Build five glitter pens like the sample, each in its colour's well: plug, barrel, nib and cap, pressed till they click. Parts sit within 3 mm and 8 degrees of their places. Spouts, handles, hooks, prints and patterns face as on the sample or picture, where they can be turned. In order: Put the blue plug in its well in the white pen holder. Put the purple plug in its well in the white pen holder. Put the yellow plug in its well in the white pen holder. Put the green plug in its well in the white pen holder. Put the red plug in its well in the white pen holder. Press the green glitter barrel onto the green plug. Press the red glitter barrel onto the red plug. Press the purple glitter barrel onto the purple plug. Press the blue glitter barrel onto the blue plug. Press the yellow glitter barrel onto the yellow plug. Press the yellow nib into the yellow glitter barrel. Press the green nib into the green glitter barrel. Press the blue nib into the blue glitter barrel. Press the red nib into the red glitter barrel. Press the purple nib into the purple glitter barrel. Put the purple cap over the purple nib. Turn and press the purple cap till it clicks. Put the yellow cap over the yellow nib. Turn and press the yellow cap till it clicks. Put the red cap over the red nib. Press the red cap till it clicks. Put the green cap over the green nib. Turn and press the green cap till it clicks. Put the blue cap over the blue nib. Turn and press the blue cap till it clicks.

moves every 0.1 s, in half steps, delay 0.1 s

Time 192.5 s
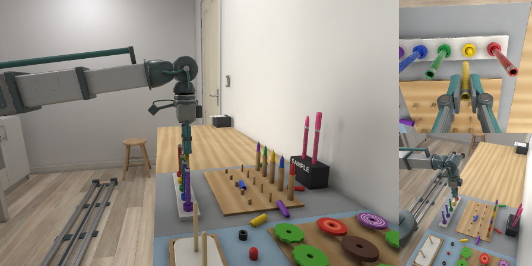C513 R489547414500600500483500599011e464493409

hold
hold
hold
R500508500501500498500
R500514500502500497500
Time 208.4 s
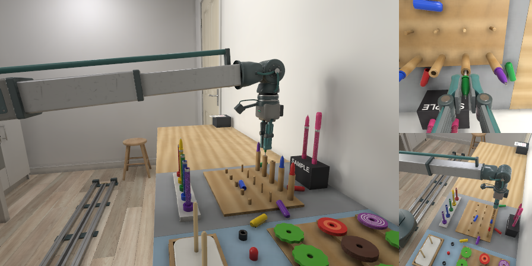C513 R555545426500600500483500599010e531488421

R477394492
R451406482
R414426469
R388450459
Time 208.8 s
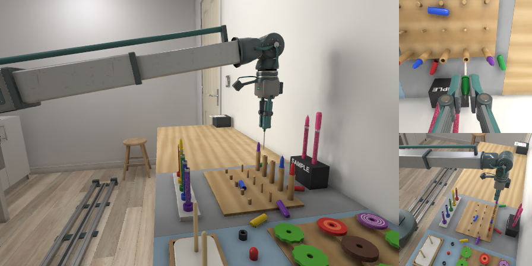C513 R551528424500600500483500599010e524474419

R370470453
R363482450
R363488450
R362492449
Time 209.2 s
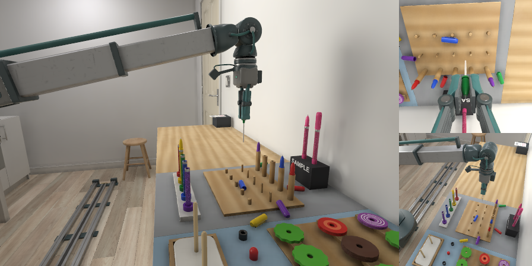C513 R530522417501600500483500599010e502470411

R361498450
R362502451
R367504451
R375508454
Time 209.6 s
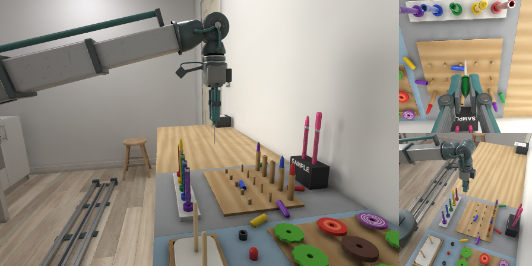C513 R507522408501600500483500599010e479471403

R400512463
R428512474
R460508485
R483504493
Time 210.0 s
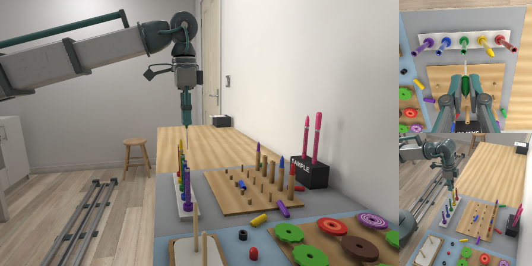C513 R490523402501600500483500599010e465473398

hold
hold
hold
R500508500
R500516500
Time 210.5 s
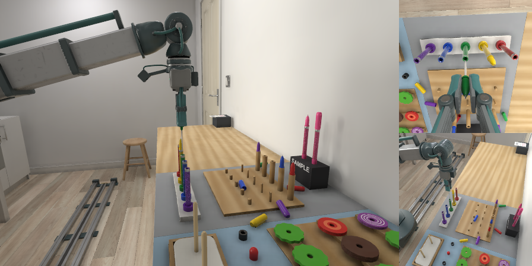C513 R489524402500600500483500599010e465473398

R500526500
R500536500
R500548500
R500558500
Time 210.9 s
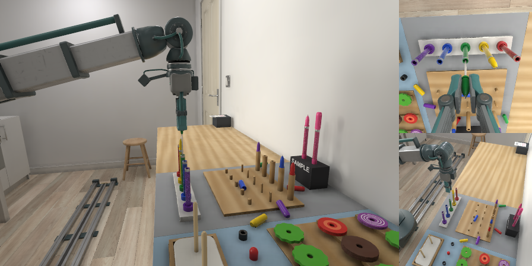C513 R489528402500600500483500599010e465478398

R500564500
R500564500
R500554500
R500544500
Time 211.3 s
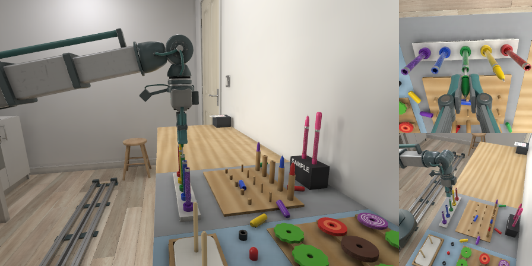C513 R489539402500600500483500599010e465487398

R500534500
R500530500
R498528499
R500528500
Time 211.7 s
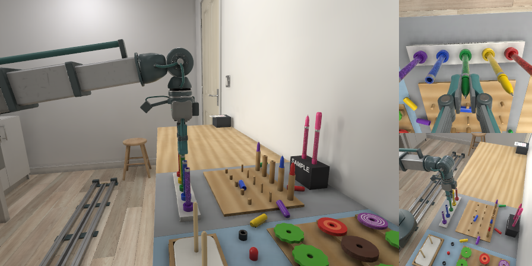C513 R489544402501600500483500599010e464490398

R500528500
hold
hold
R502512501
R502500501
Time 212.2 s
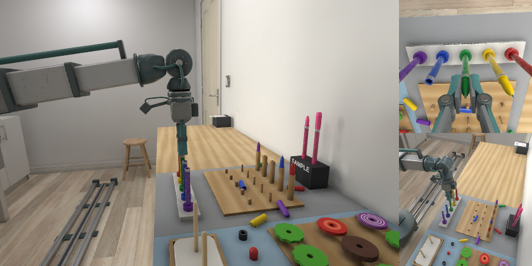C513 R489544402501600500483500599010e464491398

R502498501
R500498500499500502514
hold
R498498499500500500500
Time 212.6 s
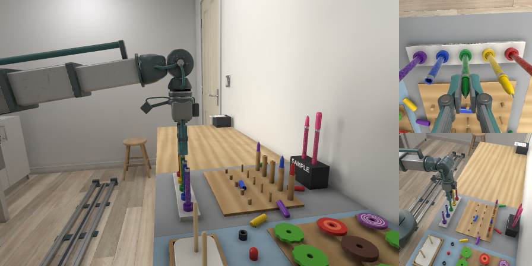C513 R489544402500600500483500599010e465490398

hold
hold
hold
R502498501
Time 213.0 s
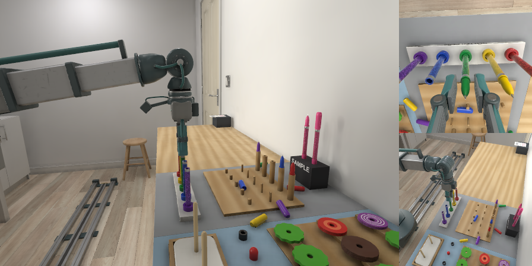C513 R489544402500600500483500599024e464490398

R502486501
R508474502
R540470506
R577474513
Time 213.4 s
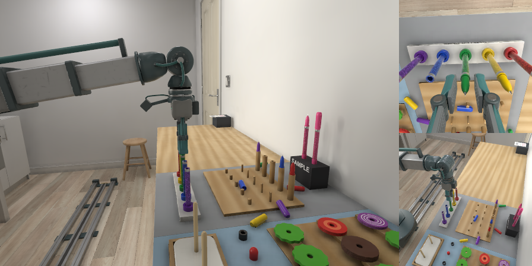C513 R490541402500600500483500599024e466487398

R615482516
R634490517
R644496516
R647500515
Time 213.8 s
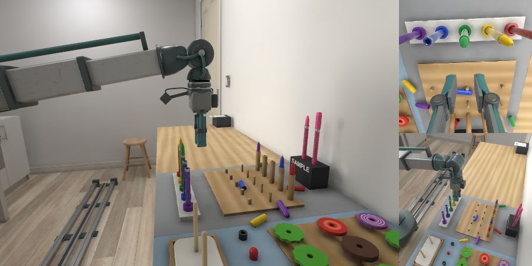C513 R508538404500600500483500599024e486485401

R646504512
R646506508
R645510502
R644514495
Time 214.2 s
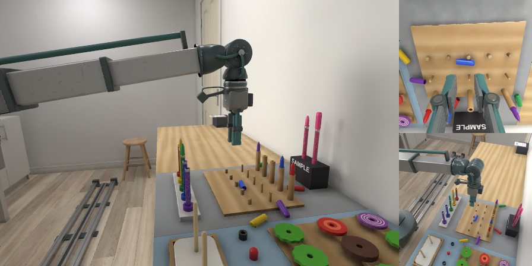C513 R532539406500600500483500599024e511485403

R634518485
R619522475
R588522469
R558518470
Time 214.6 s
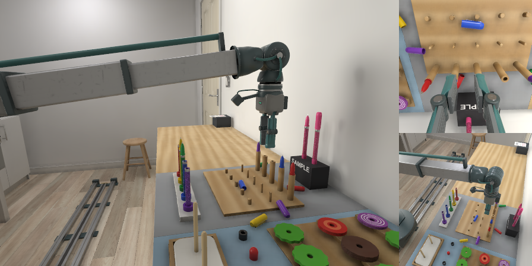C513 R554542404500600500483500599024e531488400

R527510481
R510504490
hold
hold
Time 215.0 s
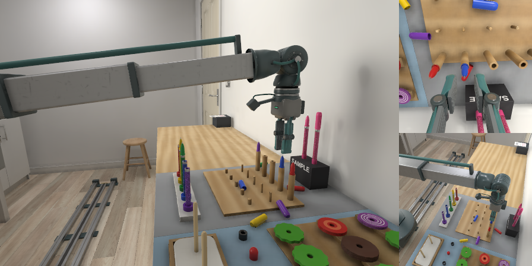C513 R559543400500600500483500599024e535489398

R500500500
hold
R500510500
R500528500
R500544500
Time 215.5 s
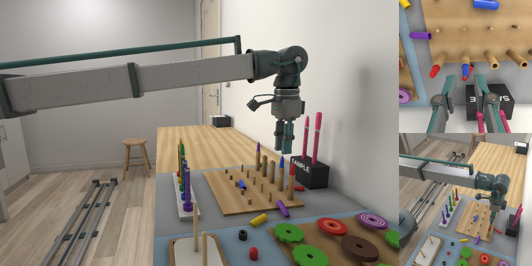C513 R559545400500600500483500599024e534490398

R500554500
R500550500
R498536499
R500520500
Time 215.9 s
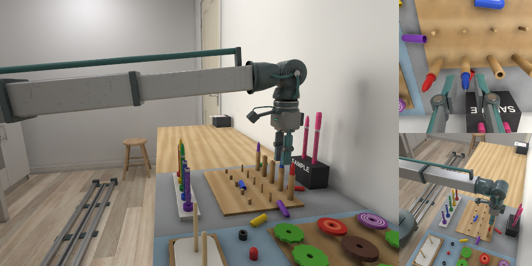C513 R559553400500600500483500599024e534498398

hold
R500504500
R500502500500500500476
hold
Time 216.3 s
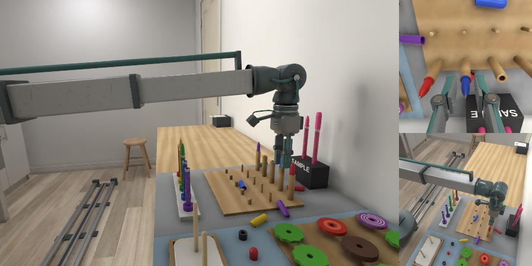C513 R559554400500600500483500599024e534499398

hold
hold
hold
hold
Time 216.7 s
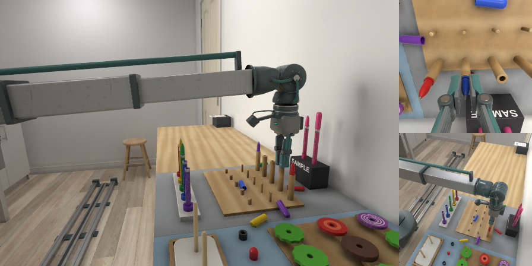C513 R559554400500600500483500599010e534499398

R500498500
R500488500
R500474500
R500446500
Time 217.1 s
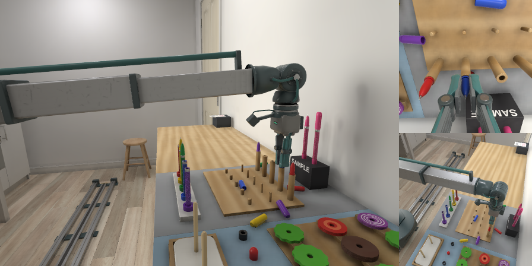C513 R559553400500600500483500599010e534497398

R500422500
R500400500
R496392500
R479392497
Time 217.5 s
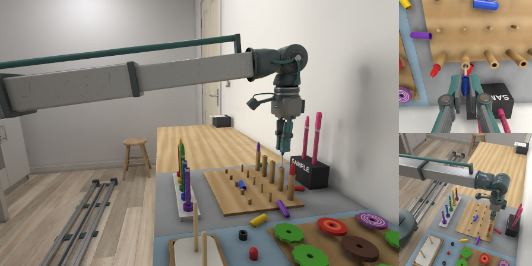C513 R559538400500600500483500599010e534484398

R454402493
R416422486
R387446481
R366468478
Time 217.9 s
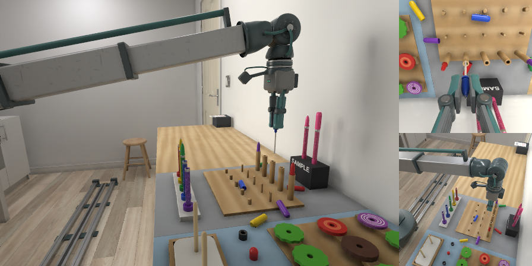C513 R548524399500600500483500599010e523472396

R358482476
R356490475
R354496474
R353502476
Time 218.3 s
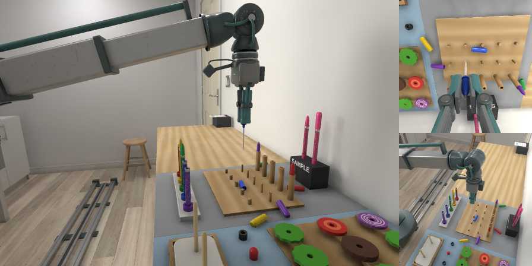C513 R524521394501600500483500599010e500470392

R355506477
R361508478
R370510478
R396510481
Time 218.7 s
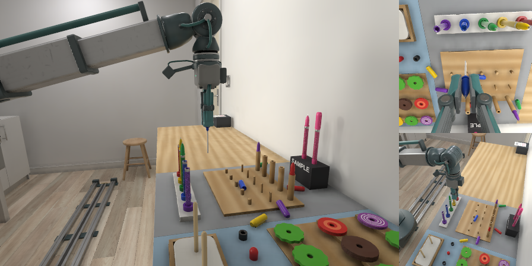C513 R501522391501600500483500599010e476472389

R426510489
R460506494
hold
hold
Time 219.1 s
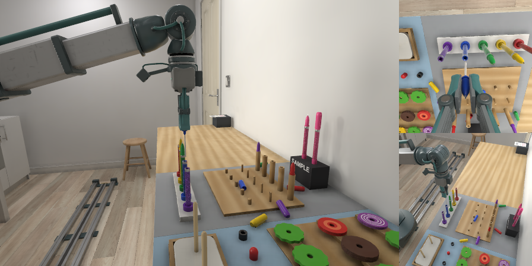C513 R491524389500600500483500599010e467473387

hold
hold
R500508500
R498516499
R498526499
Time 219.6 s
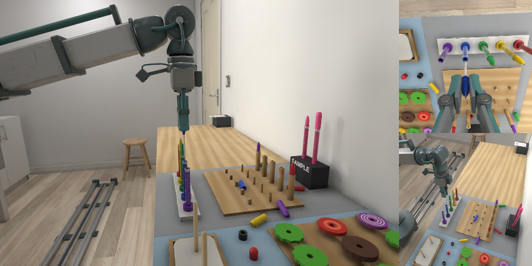C513 R491525389500600500483500599010e467474387

R498536499
R500548500
R500558500
R500564500
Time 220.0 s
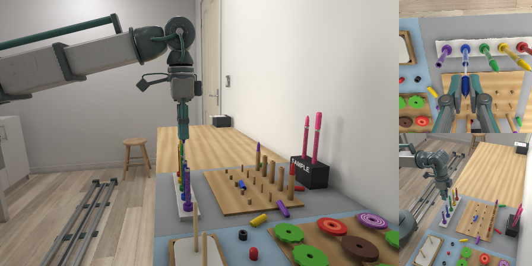C513 R491532389500600500483500599010e467480387

R500564500
R500554500
R500544500
R500534500
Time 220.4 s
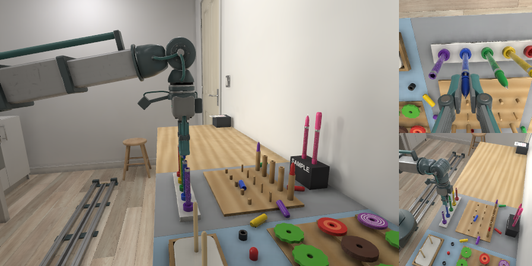C513 R491541389500600500483500599010e466488387

R500530500
R500528500
R500528500
R500528500
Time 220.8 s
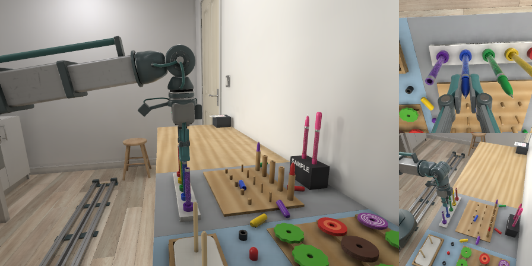C513 R491544389501600500483500599010e466491387

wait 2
R502512501
R502500501
R500498500
R500498500500500500514
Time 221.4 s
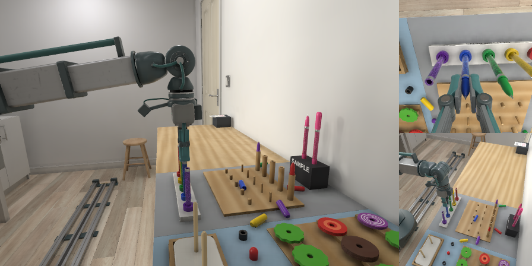C513 R491544389500600500483500599010e466491387

hold
hold
hold
R500496500
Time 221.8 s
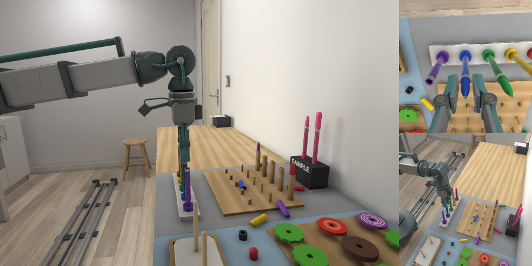C513 R491544389500600500483500599024e466490387

R500484500
R508470502
R540460506
R578458511
